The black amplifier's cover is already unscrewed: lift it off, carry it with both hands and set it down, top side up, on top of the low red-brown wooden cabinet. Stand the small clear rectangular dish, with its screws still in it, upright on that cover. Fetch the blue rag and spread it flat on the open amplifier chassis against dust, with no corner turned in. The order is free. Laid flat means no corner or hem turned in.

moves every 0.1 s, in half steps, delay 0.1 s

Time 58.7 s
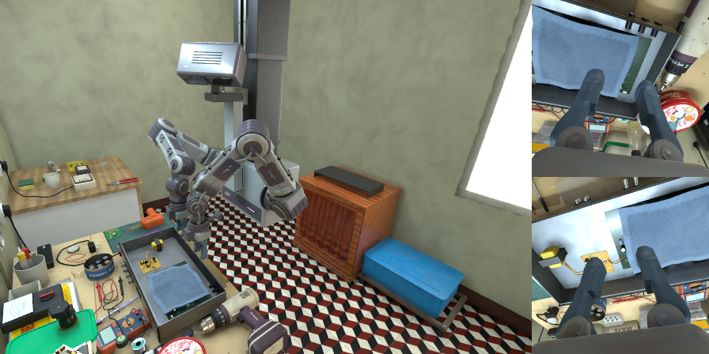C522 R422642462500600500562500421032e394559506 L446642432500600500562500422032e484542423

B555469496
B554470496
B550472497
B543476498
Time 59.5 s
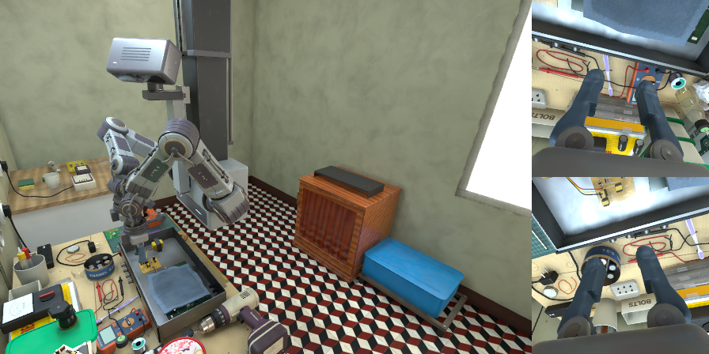C522 R381642457500600500561500420032e357559501 L404642426500600500561500421032e446542416

hold
hold
hold
hold
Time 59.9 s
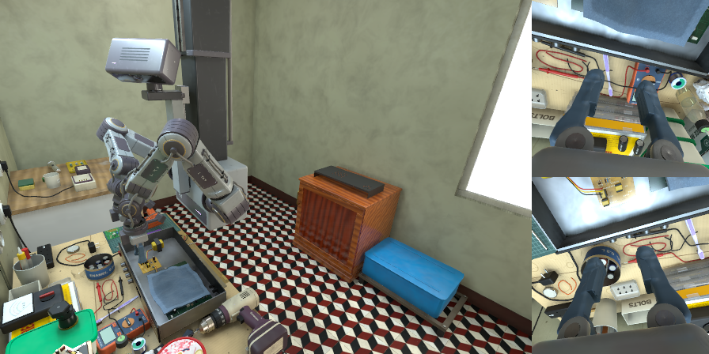C522 R382642457500600500561500420032e358559501 L406642426500600500561500421032e447542416

hold
R489504499498500501483 L506500492
R473510497497500503500 L514500480
R447522493495500507500 L528500462
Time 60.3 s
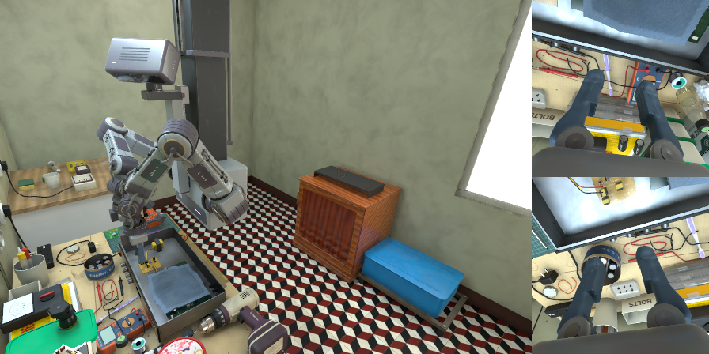C522 R380643457500600500561500420031e357560502 L406642425500600500561500421032e447541416

R424532489494498508500 L542500445
R399542487492498512500 L555500426500498500500
R381548485491498514500 L564500412
R369552484488498516500 L570500404
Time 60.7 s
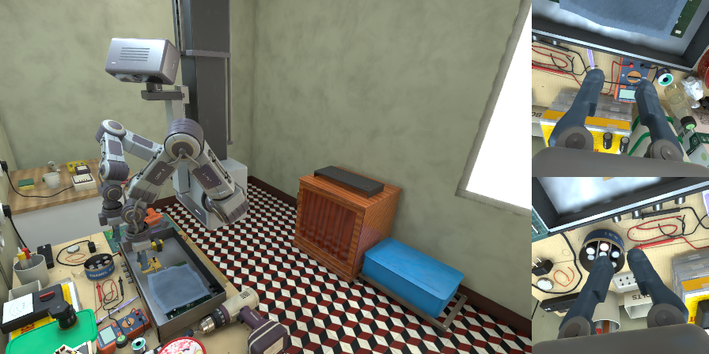C522 R369648455496600497561500421015e355562503 L412642416500600500561500421032e452541412

R365554485488498516500 L573500402
R372550487488498516500 L569500408
R386544488489498515500 L562500419499498498500
R413534491492500512500e482534507 L550500438
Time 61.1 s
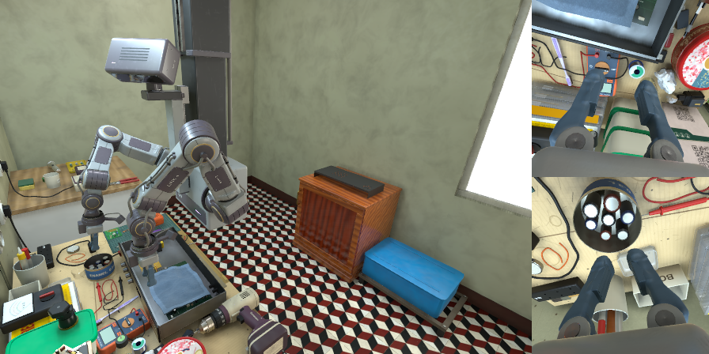C522 R348656453489599490562499422015e351568505 L423642401500600501561501421032e462540406

R437524494495500510500 L536500456
R462514496497500505500 L522500473
hold
L503500495
